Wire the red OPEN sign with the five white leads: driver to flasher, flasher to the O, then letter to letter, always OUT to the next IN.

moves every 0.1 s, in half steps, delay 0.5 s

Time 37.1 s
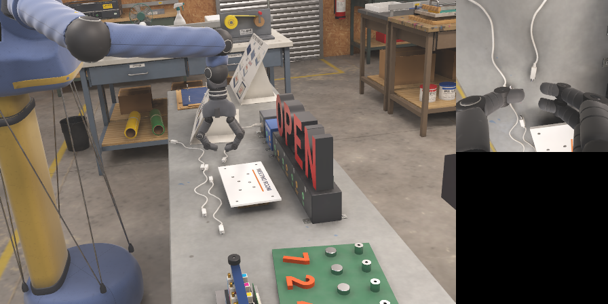C521 R479648647499600491599500487024t500476658i515523660m485522660e398539591

R503520525502506499500e522488514
R503528530502506499500e523494516
R502530528500508500500e526490519
R501528522500506500500e524492518
R501522517501504497500e514500511
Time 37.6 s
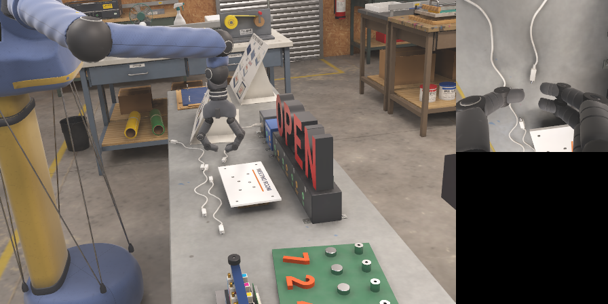C521 R479649648498600491599500487024t500476658i515523660m485522660e399538592

R498518510
R497512503
R496506502500500500500
R497502503
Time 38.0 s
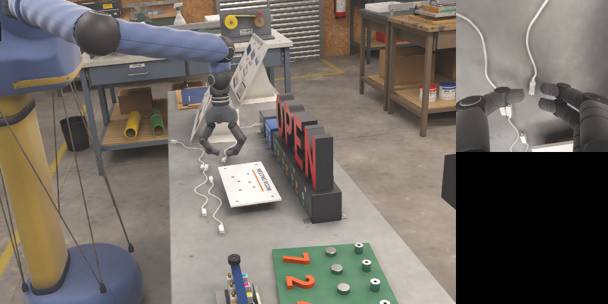C521 R480657655497600492598501481024t500476658i515523660m485522660e406535596

R497502503
hold
Ri500501502
hold
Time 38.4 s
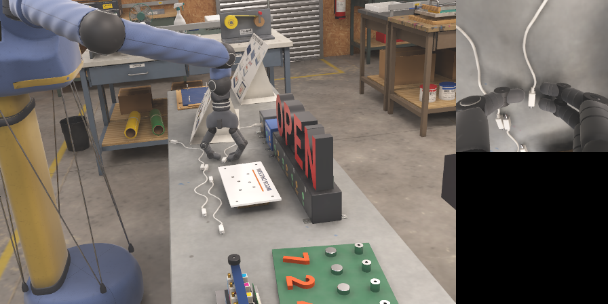C521 R480661656498600492598500479024t500476658i515522659m485522660e406536597

hold
R496498502i500501503
hold
R498500501i500502503
R497502499
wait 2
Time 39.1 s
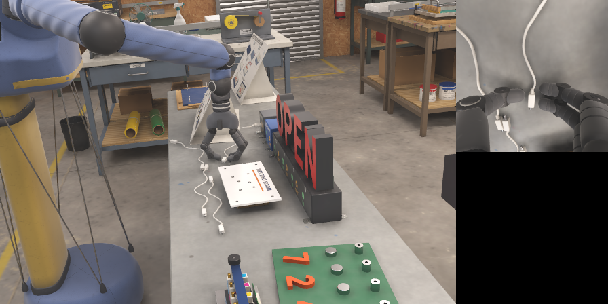C521 R480661656498600492598500479024t500476658i515522659m485522660e406536597

Rt500505500i500496501m500495500
hold
R496500502i500496501m500495500
Rt500503500i500496501m500495500
Rt500503500i500496501m500495500
Rt500503500i500496501m500495500
Rt500504500i500496501m500495500
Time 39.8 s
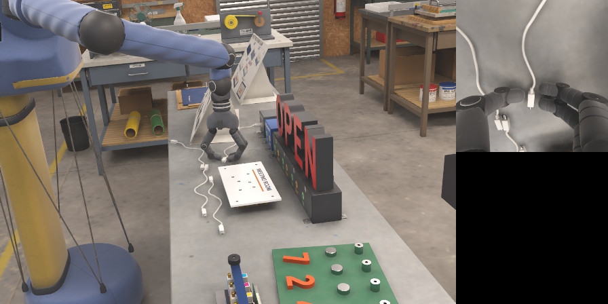C521 R481661656498600492598500480022t500477658i515521659m485522660e406536597

Rt500499500i500496501m500501500
Ri500496501m500501500
Ri500495500
Ri500495500
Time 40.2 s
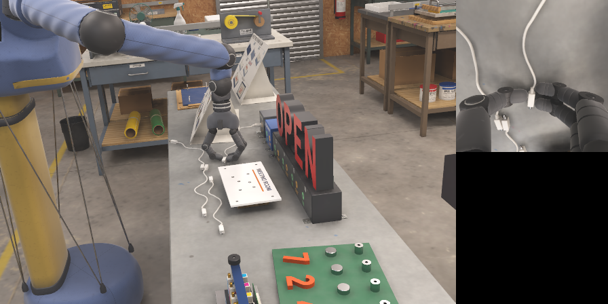C521 R481661656498600492598500479010t500482659i515515659m485515660e406536597

Ri500495500
hold
Ri500496501
Ri500495500
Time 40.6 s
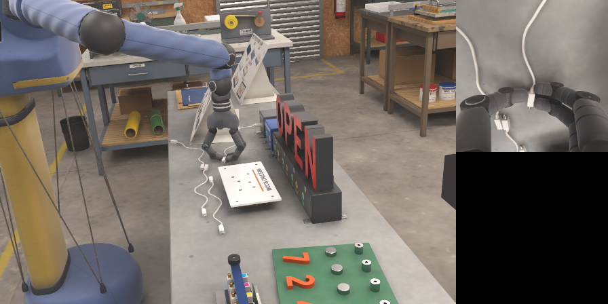C521 R481661656498600492598500479009t500482659i515512660m485515661e406536597

Rt500502499i500499500m500499499
Rt500508496i500496497m500494497
R495498503t500513493i500493495m500490495
R496498502t500516492i500489494m500487494
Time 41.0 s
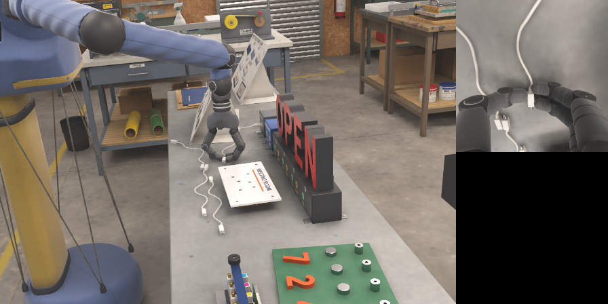C521 R481661656498600492598500479008t500481659i515507660m485515661e406536597

Rm500488494
R496500502i500489494
Rm500488494
hold
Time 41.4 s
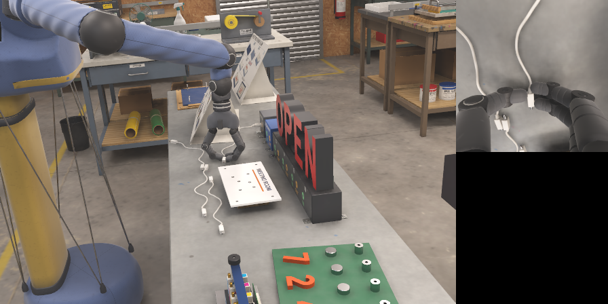C521 R481661656498600492598500479006t500482658i515507660m485514660e406536597

hold
hold
hold
hold
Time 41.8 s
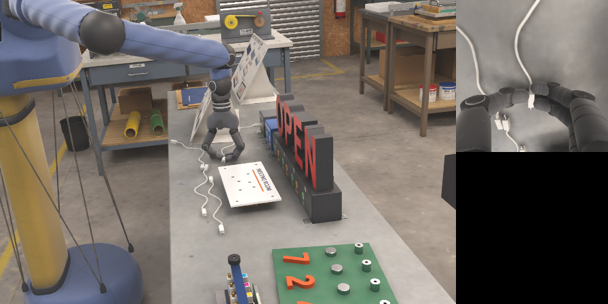C521 R480661656498600492598500479004t500484658i515507660m485514660e406536597

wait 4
R498496501
R499492503
R500486504
R501478506
R504466509500494496500
R508454512501486493500
R511442515499478489500e492458488
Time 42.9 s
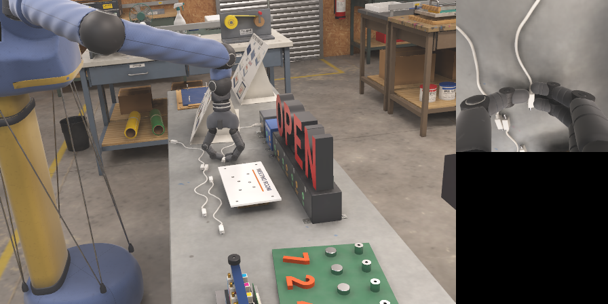C521 R481660656498600492598500479004t500484658i515507660m485514660e406536597

R514434520497470484500e492452488
R515428533498458481500e483462483
R513430542496446482500e485474487
R512434554492440484500e491482491
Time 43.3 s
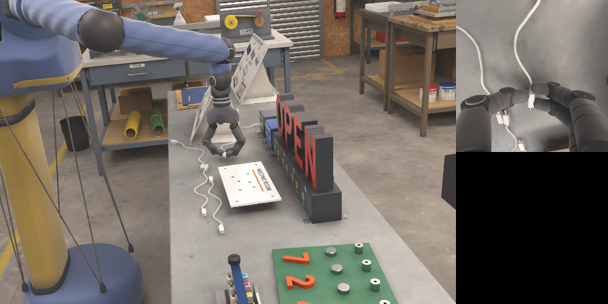C521 R482654657501600492599498485004t500484658i515507660m485514660e405533596

R510444564491436485500e499486498
R509464566492432488500e503490501
R508486565495432494500e502508499
R507510552500432496500
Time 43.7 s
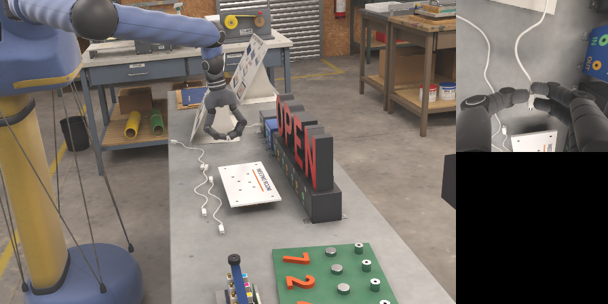C521 R485641662515599493598486511004t500484658i515507660m485514660e404525594

R510530540505432497500
R516546526512436497500
R524554513517438499500
R531554505521440502500
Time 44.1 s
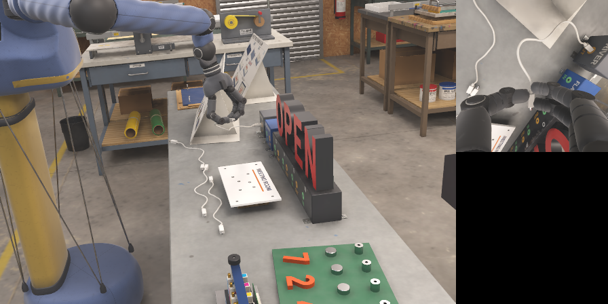C521 R489631678528596499575479563004t500484658i515507660m485514660e404522594

R537548505523444502500e505522506
R543536507525450502500e522516519
R541526507524456504500
R534518506520466504500
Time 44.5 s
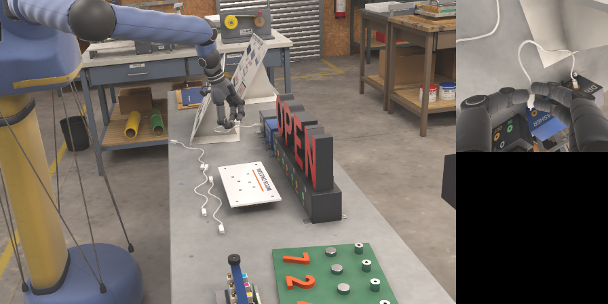C521 R492641685524595519535473590004t500484658i515507660m485514660e402528592

R527512505514474502500
R518506505510482502500
R511502504507490501500
hold
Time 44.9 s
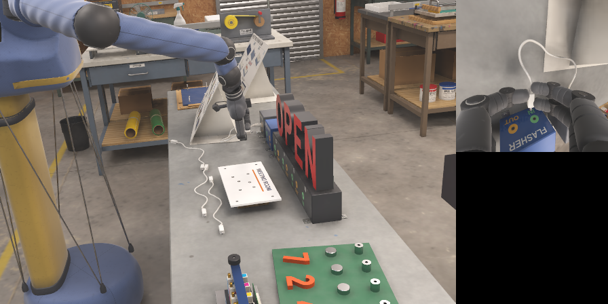C521 R500649686512591540503460592004t500484658i515507660m485514660e404531595

R498498501
hold
hold
hold
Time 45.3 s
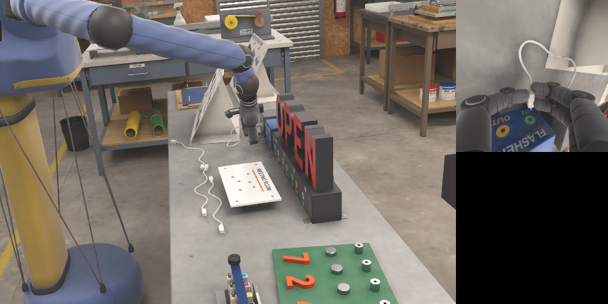C521 R506652688501587550488451586004t500484658i515507660m485514660e411533601

hold
hold
R497496499500498500500
hold
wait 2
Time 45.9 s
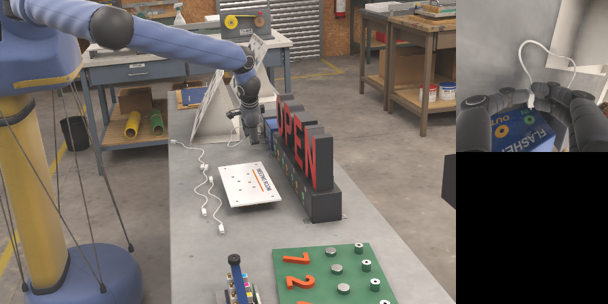C521 R506652688501586551487450586004t500484658i515507660m485514660e412534602

R499498503t500516491i500486492m500486493
R504496505t500516490m500486492
R509496505
R509496505m500485492
R509496505
R509494505
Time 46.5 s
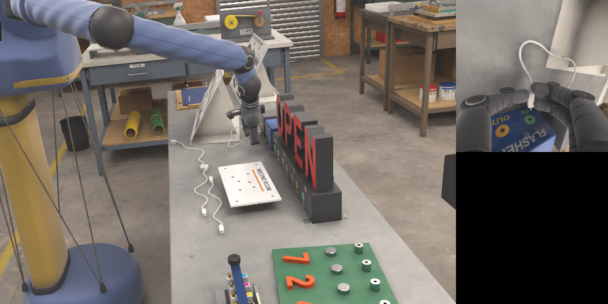C521 R506652687501586551487450585004t500484658i515507660m485514660e412533602

R508494503497500499500
R508496503
R508496503
R506496504
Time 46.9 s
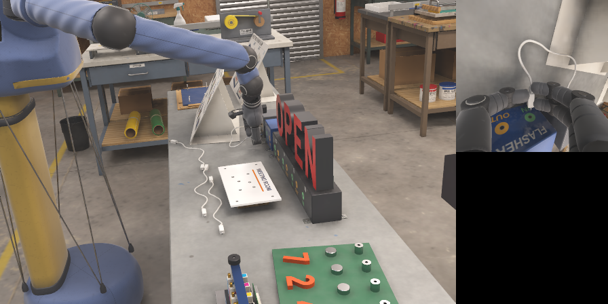C521 R508652688500586551487450585004t500484658i515507660m485513660e414534603

R506496504
R505494506
R505492506
R507492506
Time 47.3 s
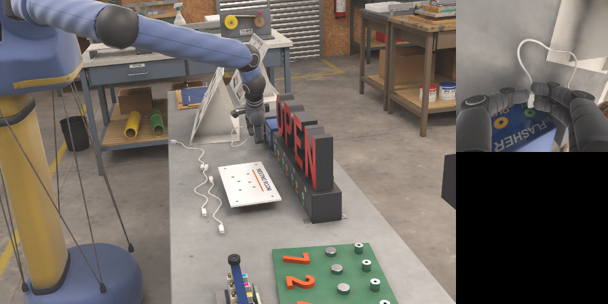C521 R510652688501587550486451586004t500484658i515507660m485513660e416534605

R510492507
R510492507
R511492506
R511492506
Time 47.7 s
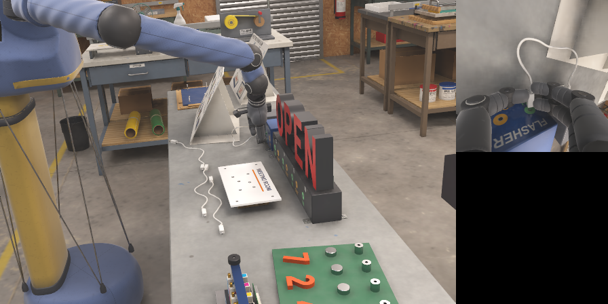C521 R512652689500587550486451586003t500484658i515507660m485513660e417534606

R513492505
R511492506500500500500
R509492505
hold
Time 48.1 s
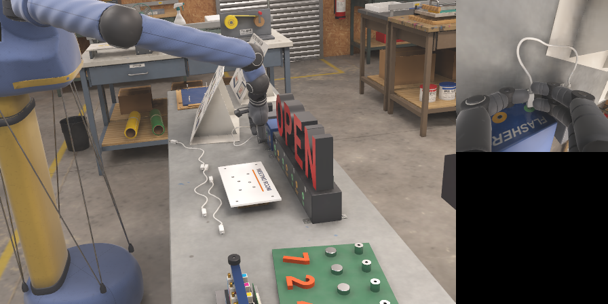C521 R513652689500587550487451586003t500484658i515507661m485512660e418534608

hold
R503492505
R497492503
R495494504
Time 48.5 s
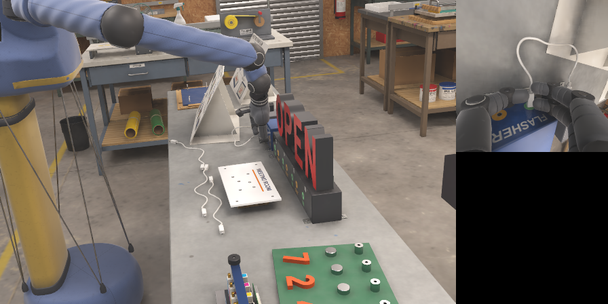C521 R514652689500587550487451586003t500484658i515507661m485512660e419534608

R495494503
hold
R495494504
hold
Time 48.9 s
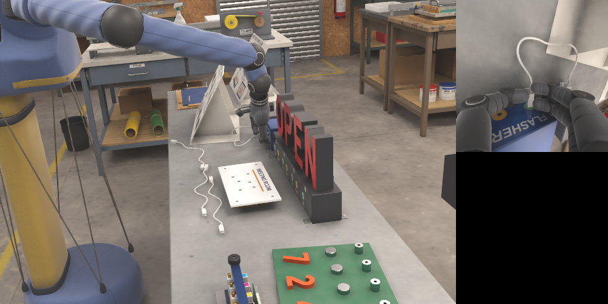C521 R514652689500587550487451586003t500484658i515507660m485512660e418534608

hold
R496496502
hold
hold
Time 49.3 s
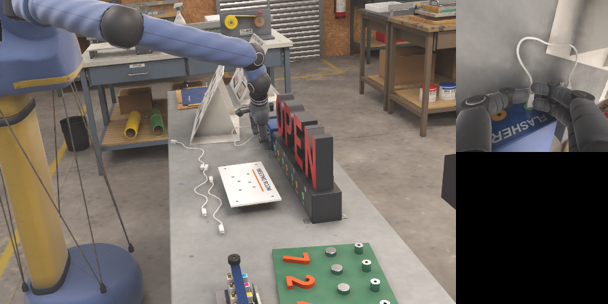C521 R514652689500587550487451586003t500484658i515507661m485512660e418534608

hold
Rm500488493
Rt500508495i500496496m500495496
Rt500498499i500509499m500505499
Rt500492500i500513499m500510500
Rt500491501i500515500m500511500
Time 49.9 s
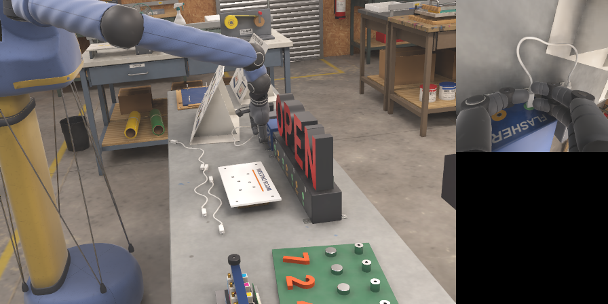C521 R514652689500587550487451586003t500484658i515507661m485512660e418534608

Rt500492501m500508501
Rt500497500i500505500m500503500
Rt500501500i500501500
Rt500501500i500499500
Rt500501500
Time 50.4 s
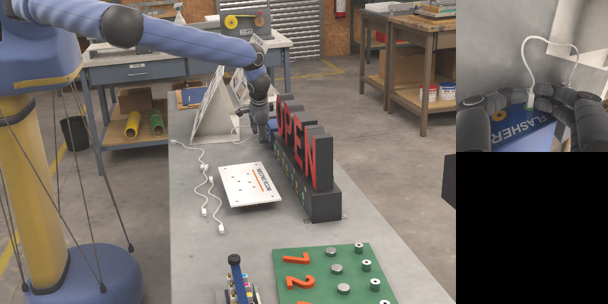C521 R514652689500587550487451586019t500478658i515518660m485520660e418534608

R496494502
R496492500
R492486497
R489476494498502496500
R487466491495502494500
R483454486491502491500
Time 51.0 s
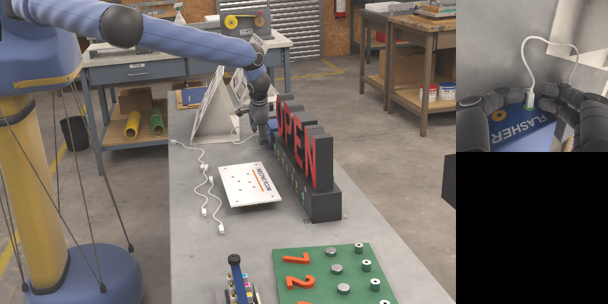C521 R514652689500587550487451586025t500476659i515523660m485523660e418534607

R480440485488504488500
R477424484487506486500
R474414486484508485500e461462463
R473404490483508486500e462456469
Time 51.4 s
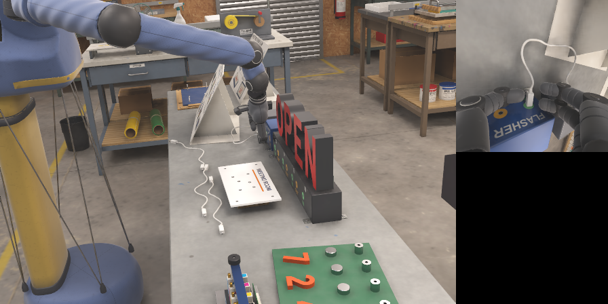C521 R513649688502587549487451586025t500476658i515522660m485523660e416533605

R472398497484508490500e474460477
R475394503487510495500e484460485
R475394512489508496500e490456493
R469398519489500496500
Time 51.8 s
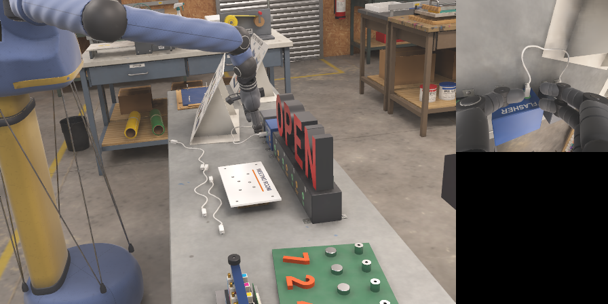C521 R509637684511590542486460590025t500476658i515522660m485523660e408527597

R461406525489492494500
R450418530486480489500
R437432536483468483500
R424444540481454478500
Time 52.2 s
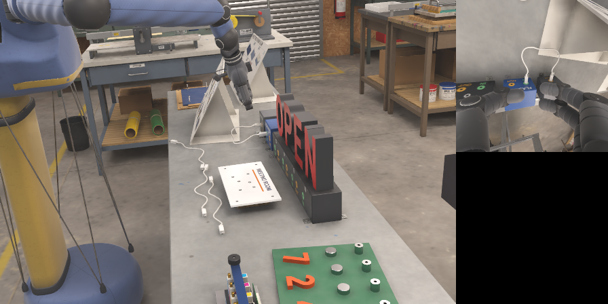C521 R504615682522593530490471595025t500476658i515522660m485523660e400517591

R413456545477442473500
R404468549473434471500e466492478
R402478550472432469500e463492477
R406488544476432472500
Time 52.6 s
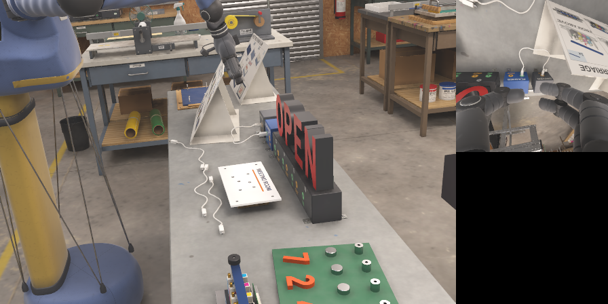C521 R495595687527593524482481597025t500476658i515522660m485523660e397509589

R412502534479434479500
R421522524487436486500
R431540517495438494500
R437560507497442499500
